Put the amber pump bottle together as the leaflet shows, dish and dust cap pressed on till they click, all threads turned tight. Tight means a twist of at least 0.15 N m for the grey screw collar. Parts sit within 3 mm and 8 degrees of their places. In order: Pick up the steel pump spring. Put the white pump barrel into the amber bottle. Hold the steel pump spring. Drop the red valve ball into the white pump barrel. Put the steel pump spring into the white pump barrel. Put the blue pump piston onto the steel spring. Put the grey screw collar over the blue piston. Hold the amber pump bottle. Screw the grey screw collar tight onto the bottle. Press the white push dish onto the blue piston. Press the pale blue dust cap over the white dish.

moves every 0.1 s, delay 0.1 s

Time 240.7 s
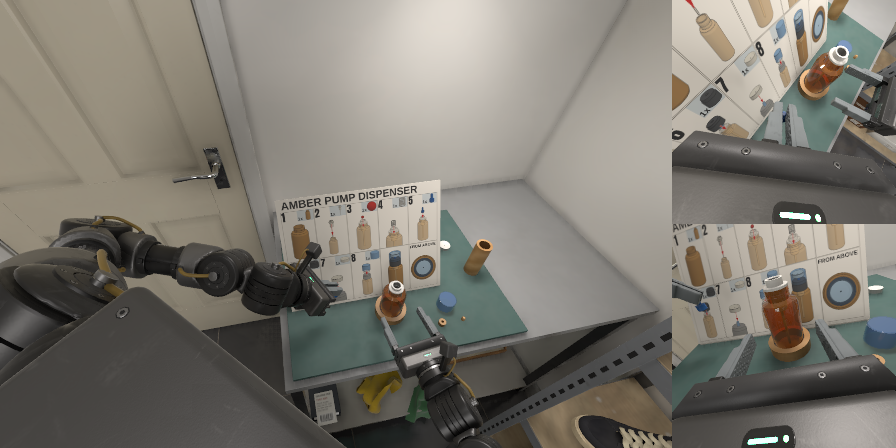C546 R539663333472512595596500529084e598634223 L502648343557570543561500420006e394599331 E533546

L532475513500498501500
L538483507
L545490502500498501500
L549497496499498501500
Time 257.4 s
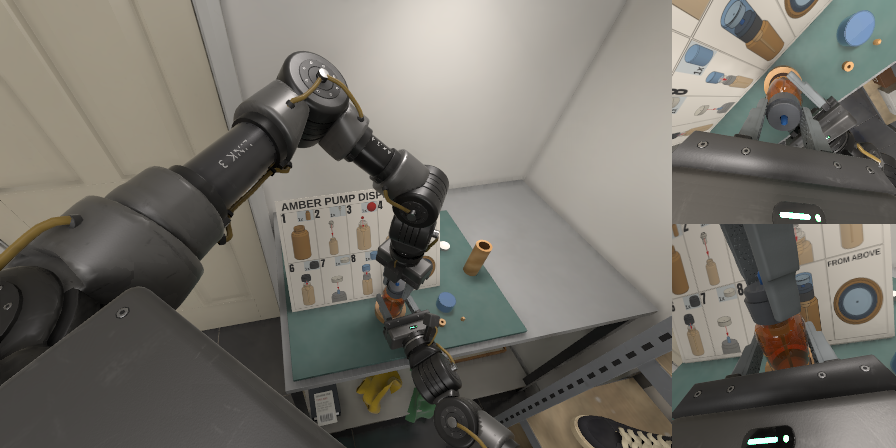C546 R534664349472512595596500528055e590633236 L535653344500600500564500423045e488545354 E533546

L500501500500553501500e502501499
L500501500501553501500
L500501500500554500500e499502501
L500501500500553500500
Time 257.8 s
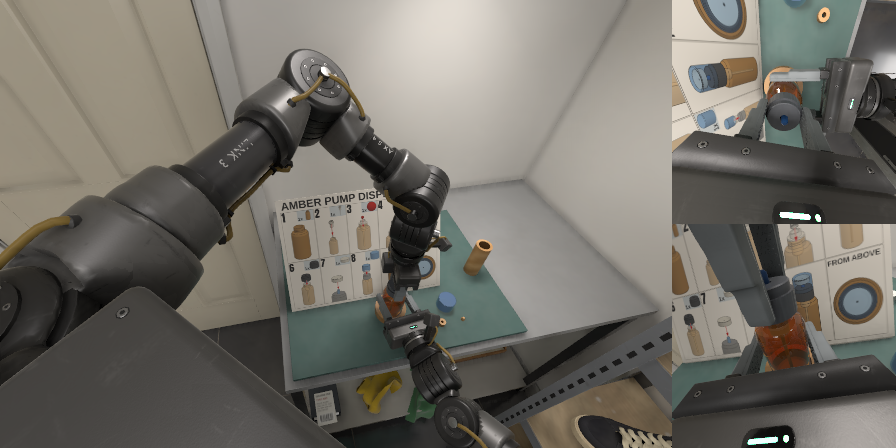C546 R534664348472512595596500528055e590633236 L535652343500600500492500400045e489544354 E533546

L500501500500553500500e500503500
L500501500501553500500
L500501500501554500500e498503501
L500501500500554500500
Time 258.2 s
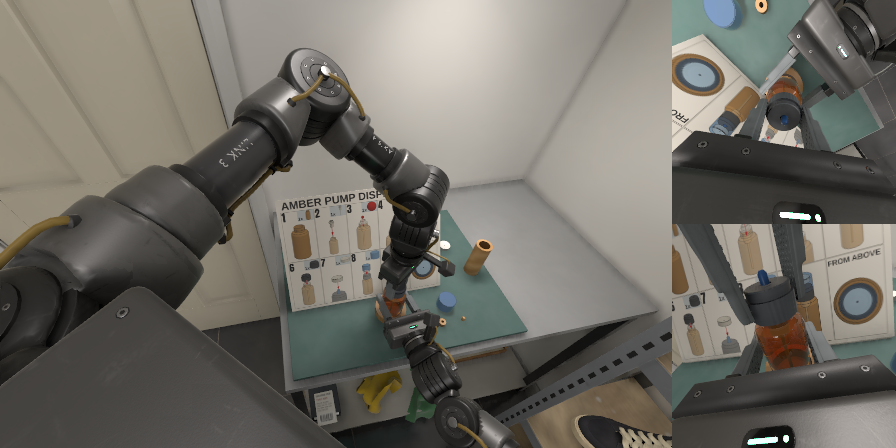C546 R534663348472513595596500528055e590633236 L535652343500600500425500434045e489544354 E533546

L500501501500553500500
L500501500500553500500
L500501500501545500511
L500501500501526500500
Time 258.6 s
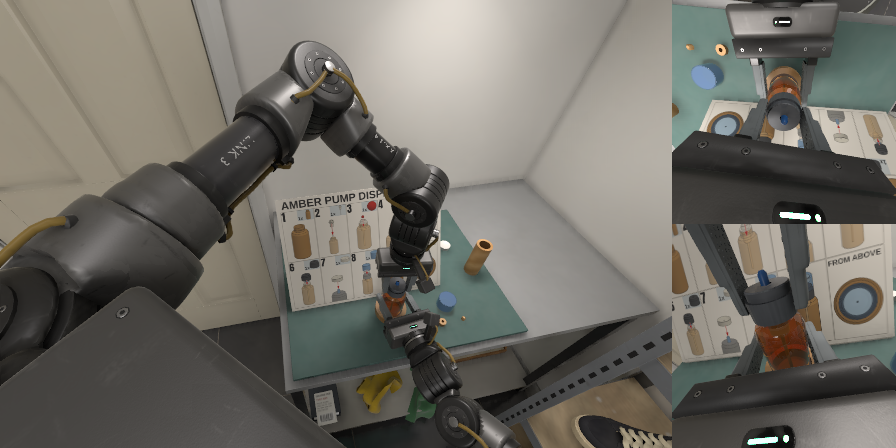C546 R534663348472513595596500528055e590633236 L535652343500600500400500504045e490541353 E533546

hold
L500500501500501500500
L500499500500491500500
L500499500500470500500
